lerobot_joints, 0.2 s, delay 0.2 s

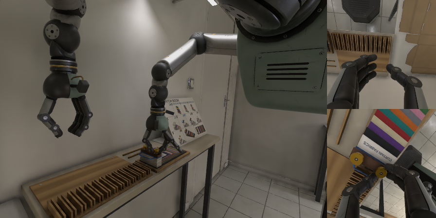R joints 102 2 -124 100 -55 7 -33, 450 14 905, -1 0 -100, -78 -63 0, 19, tips 0 -19 145, 23 15 146, 0 18 146, -23 100 132. L joints 123 55 -128 112 -74 14 53, 484 334 1040, -1 0 -100, -1 100 0, 21, tips 0 20 144, 23 -19 147, 0 -19 147, -23 -18 146. Torso joints 800. Base. Camera 28 496 1166, 63 -77 -14, -77 -64 5
{"right_j1.pos": 102.1, "right_j2.pos": 2.4, "right_j3.pos": -123.7, "right_j4.pos": 100.0, "right_j5.pos": -55.2, "right_j6.pos": 6.7, "right_j7.pos": -32.8, "right_grip.pos": 15, "right_thumb_x.pos": 0.0, "right_thumb_y.pos": -18.9, "right_thumb_z.pos": 144.8, "right_index_x.pos": 23.0, "right_index_y.pos": 15.2, "right_index_z.pos": 146.5, "right_middle_x.pos": 0.0, "right_middle_y.pos": 17.6, "right_middle_z.pos": 146.5, "right_ring_x.pos": -23.0, "right_ring_y.pos": 99.7, "right_ring_z.pos": 131.9, "left_j1.pos": 123.1, "left_j2.pos": 55.0, "left_j3.pos": -128.0, "left_j4.pos": 111.7, "left_j5.pos": -74.1, "left_j6.pos": 13.6, "left_j7.pos": 53.1, "left_grip.pos": 17, "left_thumb_x.pos": 0.0, "left_thumb_y.pos": 20.2, "left_thumb_z.pos": 144.4, "left_index_x.pos": 23.0, "left_index_y.pos": -19.2, "left_index_z.pos": 146.6, "left_middle_x.pos": 0.0, "left_middle_y.pos": -19.0, "left_middle_z.pos": 146.6, "left_ring_x.pos": -23.0, "left_ring_y.pos": -18.5, "left_ring_z.pos": 146.2, "t1.pos": 800.4, "forward.pos": 0.0, "left.pos": 0.0, "turn_left.pos": 0.0}

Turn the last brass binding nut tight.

{"right_j1.pos": 102.1, "right_j2.pos": 2.5, "right_j3.pos": -123.8, "right_j4.pos": 100.1, "right_j5.pos": -55.2, "right_j6.pos": 6.7, "right_j7.pos": -32.8, "right_grip.pos": 0, "right_thumb_x.pos": 0.0, "right_thumb_y.pos": -0.7, "right_thumb_z.pos": 136.5, "right_index_x.pos": 23.0, "right_index_y.pos": 3.3, "right_index_z.pos": 141.5, "right_middle_x.pos": 0.0, "right_middle_y.pos": 1.8, "right_middle_z.pos": 140.4, "right_ring_x.pos": -23.0, "right_ring_y.pos": 91.5, "right_ring_z.pos": 138.4, "left_j1.pos": 123.1, "left_j2.pos": 55.0, "left_j3.pos": -128.0, "left_j4.pos": 111.7, "left_j5.pos": -74.1, "left_j6.pos": 13.6, "left_j7.pos": 53.1, "left_grip.pos": 17, "left_thumb_x.pos": 0.0, "left_thumb_y.pos": 20.3, "left_thumb_z.pos": 144.3, "left_index_x.pos": 23.0, "left_index_y.pos": -19.3, "left_index_z.pos": 146.5, "left_middle_x.pos": 0.0, "left_middle_y.pos": -19.0, "left_middle_z.pos": 146.6, "left_ring_x.pos": -23.0, "left_ring_y.pos": -18.1, "left_ring_z.pos": 146.1, "t1.pos": 800.4, "forward.pos": 0.0, "left.pos": 0.0, "turn_left.pos": 0.0}
